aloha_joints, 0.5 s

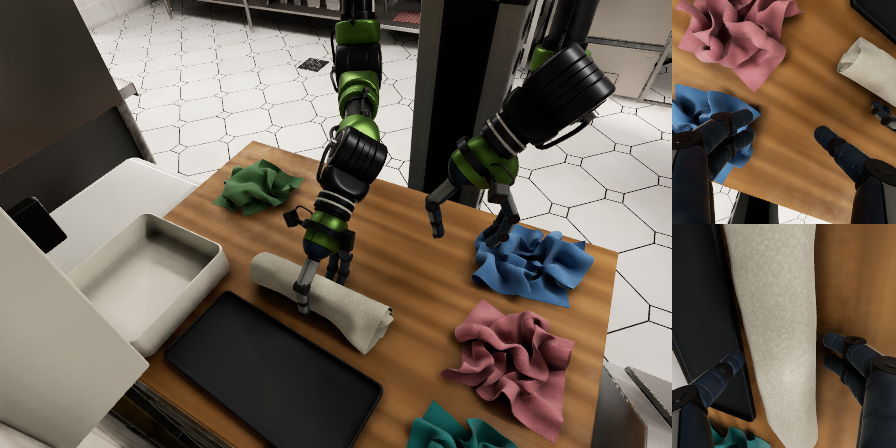R joints -27 17 83 -33 -48 -141, 661 2 34, 34 0 -94, -94 2 -34, 77, tips 0 -48 145, 12 46 146, -12 47 147. L joints 5 5 122 39 -98 119, 520 188 135, 21 0 -98, 37 -93 7, 60, tips 0 39 145, 12 -38 147, -12 -38 147. Torso joints 686. Base. Camera 960 251 600, -57 -39 -72, -50 87 -7
[0.085, 0.079, 2.125, 0.681, -1.707, 2.070, 0.48, 0.000, 0.039, 0.145, 0.012, -0.038, 0.147, -0.012, -0.038, 0.147, -0.474, 0.299, 1.441, -0.580, -0.838, -2.461, 0.61, 0.000, -0.048, 0.145, 0.012, 0.046, 0.146, -0.012, 0.047, 0.147, 0.686, 0.000, 0.000, 0.000]

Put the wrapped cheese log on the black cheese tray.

[0.085, 0.079, 2.125, 0.680, -1.707, 2.071, 0.48, 0.000, 0.038, 0.145, 0.012, -0.038, 0.147, -0.012, -0.039, 0.146, -0.474, 0.299, 1.441, -0.581, -0.838, -2.461, 0.49, 0.000, -0.040, 0.146, 0.012, 0.038, 0.146, -0.012, 0.039, 0.147, 0.686, 0.000, 0.000, 0.000]
